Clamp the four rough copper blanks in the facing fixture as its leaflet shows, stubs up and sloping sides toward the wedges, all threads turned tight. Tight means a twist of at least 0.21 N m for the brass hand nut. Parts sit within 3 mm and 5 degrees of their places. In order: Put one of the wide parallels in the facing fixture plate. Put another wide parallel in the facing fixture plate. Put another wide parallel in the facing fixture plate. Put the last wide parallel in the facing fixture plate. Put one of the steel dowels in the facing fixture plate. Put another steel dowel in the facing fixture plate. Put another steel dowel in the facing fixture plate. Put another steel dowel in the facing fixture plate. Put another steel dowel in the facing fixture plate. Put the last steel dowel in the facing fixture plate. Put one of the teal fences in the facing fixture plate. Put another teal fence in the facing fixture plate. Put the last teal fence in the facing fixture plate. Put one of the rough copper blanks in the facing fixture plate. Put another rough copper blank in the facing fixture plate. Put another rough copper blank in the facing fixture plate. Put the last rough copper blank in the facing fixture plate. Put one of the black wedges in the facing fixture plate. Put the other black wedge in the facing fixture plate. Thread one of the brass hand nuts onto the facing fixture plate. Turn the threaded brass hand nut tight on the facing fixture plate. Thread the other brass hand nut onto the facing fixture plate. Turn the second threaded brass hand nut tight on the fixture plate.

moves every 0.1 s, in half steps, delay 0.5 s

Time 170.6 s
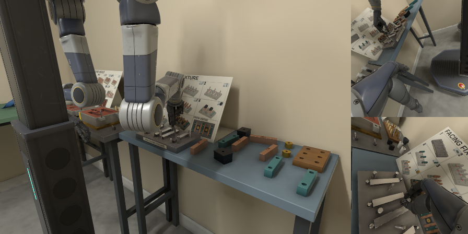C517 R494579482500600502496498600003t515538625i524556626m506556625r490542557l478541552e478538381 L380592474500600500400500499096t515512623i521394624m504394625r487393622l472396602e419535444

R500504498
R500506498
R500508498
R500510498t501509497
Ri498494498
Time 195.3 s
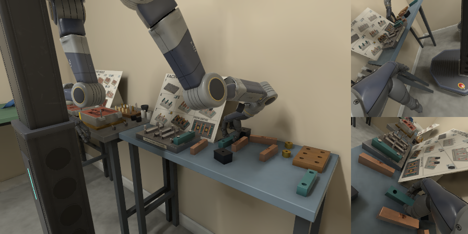C517 R555590460497600504436495576018t515530624i523564625m506564625r490540561l479539555e519528393 L381592474500600500400500499096t515512623i521394624m504394625r487393622l472396602e419535444

R513440483t502526490r499501499l500501499
R505428482498498500500
R475426483498498502500
R441434485498496504500r500502499l500501499
R416458489498496504500
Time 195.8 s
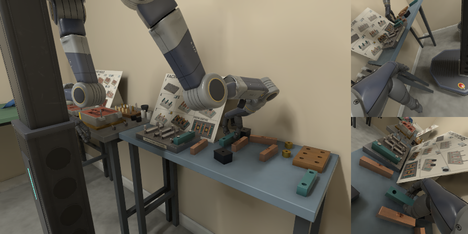C517 R556585459497600504436495577018t515530624i524564625m506564625r491540557l479540552e519528392 L381592474500600500400500499096t515512623i521394624m504394625r487393622l472396602e419535444

R404480495496496502500e445524483
R402492505496494504500
R403494517
R404498525498496504500
R404498533498494504500
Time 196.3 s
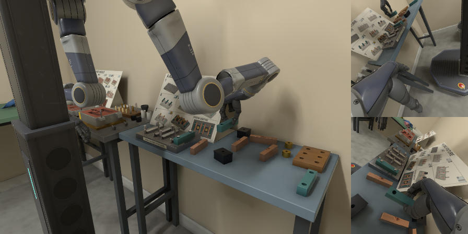C517 R550568454496600503434495575018t515530624i523564625m506564625r490542556l478542551e516530389 L381592474500600500400500499096t515512623i521394624m504394625r487393622l472396602e419535444

R408496537
R410496541498496502500
R413496547498496504500
R415496551498496504500
R419500554498496502500
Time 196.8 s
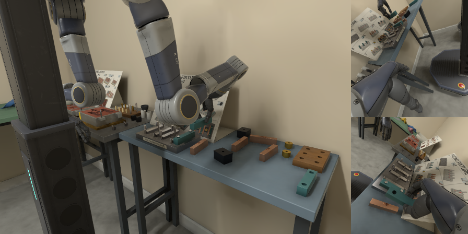C517 R523567458493600500431496572018t515530624i523564625m506564625r490543556l478542551e500535386 L381592474500600500400500499096t515512623i521394624m504394625r487393622l472396602e419535444

R425506552498496502500
R448518535500496502500
R473528519
R490526505502500502500
R498514500
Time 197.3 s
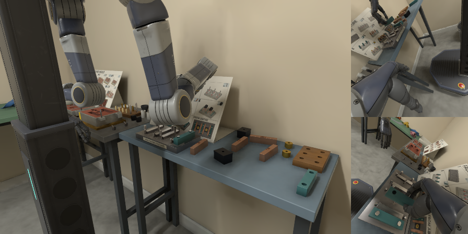C517 R499567471491600497428496570018t515530624i523564625m506564625r490543556l478542551e496536389 L380592474500600500400500499096t515512623i521394624m504394625r487393622l472396602e419535444

R500504498
R500500498
hold
hold
hold
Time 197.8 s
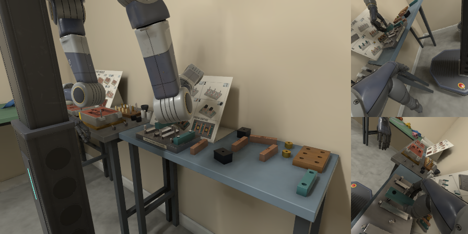C517 R489574478490599496427496568018t515530624i523564625m506564625r490543556l478542551e498536392 L380592474500600500400500499096t515512623i521394624m504394625r487393622l472396602e419535444

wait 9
R500500498500500498500
R500502498500500496500
R498502498500500496500
R498502498
R498502498
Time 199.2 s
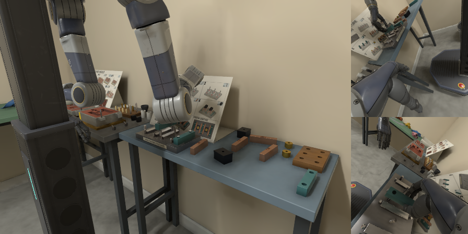C517 R489574478490599496427495568018t515530624i523564625m506564625r490543556l478542551e497536392 L380592474500600500400500499096t515512623i521394624m504394625r487393622l472396602e419535444

R500502498
R500502498
R498502498i498487495m500487495
hold
hold
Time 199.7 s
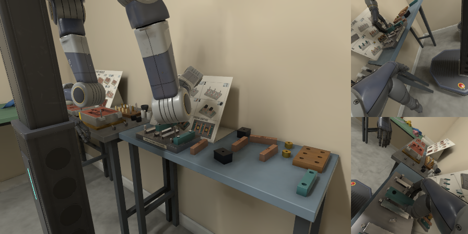C517 R489576479493600496427497568018t515530624i523564625m506564625r490543556l478542551e497536392 L380592474500600500400500499096t515512623i521394624m504394625r487393622l472396602e419535444

hold
R500502498
R500508498
R500512498
R498516498
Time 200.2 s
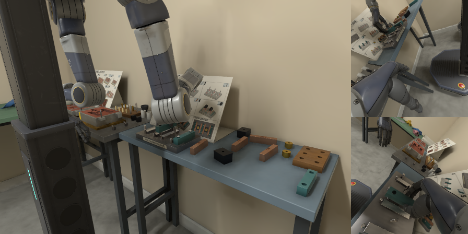C517 R489577478492600496427497568018t515530624i523563625m507564625r490543556l478542551e496536391 L380592474500600500400500499096t515512623i521394624m504394625r487393622l472396602e419535444

R498520498
R500518498
R500512498
R498504498
hold
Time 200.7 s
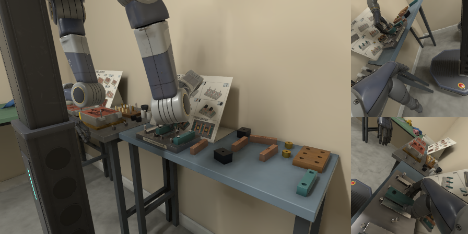C517 R489580479492600496427497568018t515530624i523563625m507564625r490543556l478542551e496536391 L380592474500600500400500499096t515512623i521394624m504394625r487393622l472396602e419535444

hold
hold
R498504498t501513496i499493498m499493498
Rt499500500i500500501m500499500
Rt500499500i500502500m500502500
